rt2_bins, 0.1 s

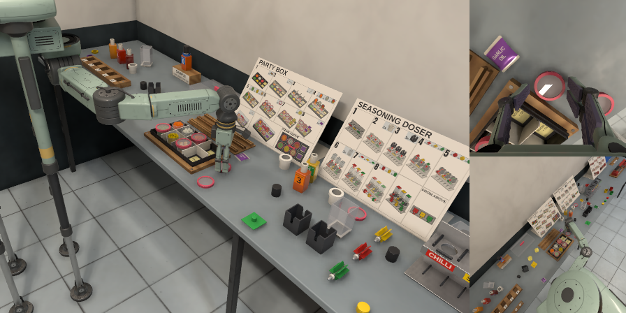R 643 -468 28, 1 1 -100, -62 -79 -2, 70. Base. Camera 62 -1466 819, 44 71 -55, 87 -49 7

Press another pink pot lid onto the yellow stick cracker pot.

0 128 128 137 128 128 128 109 128 128 128
